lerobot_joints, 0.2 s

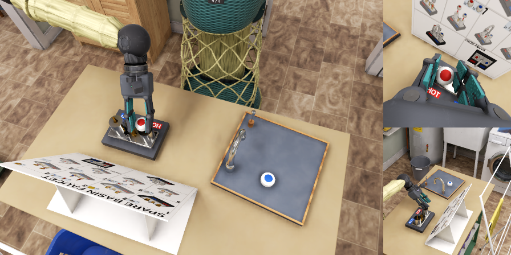R joints 101 52 83 125 59 73 73, 740 -150 135, 63 7 -77, 10 -99 0, 38. Torso joints 603. Camera 1110 117 834, -47 -14 -87, -17 98 -7
{"j1.pos": 100.6, "j2.pos": 52.2, "j3.pos": 83.1, "j4.pos": 124.9, "j5.pos": 58.7, "j6.pos": 73.1, "j7.pos": 72.8, "grip.pos": 34, "t1.pos": 603.1}

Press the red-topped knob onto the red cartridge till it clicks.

{"j1.pos": 100.6, "j2.pos": 52.2, "j3.pos": 83.0, "j4.pos": 125.0, "j5.pos": 58.5, "j6.pos": 73.1, "j7.pos": 72.9, "grip.pos": 25, "t1.pos": 603.3}
